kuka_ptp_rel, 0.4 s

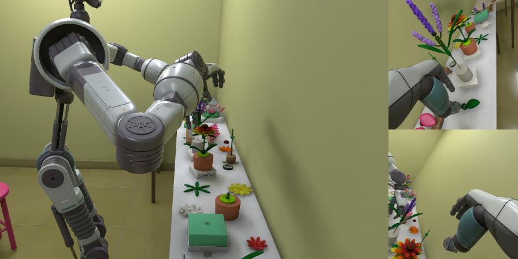R joints 44 66 -30 140 50 -45 31, 552 -140 424, 43 34 -84, 66 52 55, 64, tips 21 16 153, 34 100 155, 9 100 155. L joints 81 65 -93 104 101 -40 -40, 606 256 133, 3 -1 -100, -37 93 -2, 16, tips 21 -32 153, 23 -84 155, 9 -54 93. Torso joints 555. Camera 31 -1377 692, 32 89 -31, 95 -32 4

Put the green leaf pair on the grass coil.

R: PTP_REL {A1 -0.11, A2 0.07, A3 0.05, A4 0.08, A5 -0.05, A6 0.04, A7 0.07}
L: PTP_REL {A1 -3.58, A2 -4.24, A3 -0.59, A4 -6.55, A5 1.53, A6 1.53, A7 -4.06}
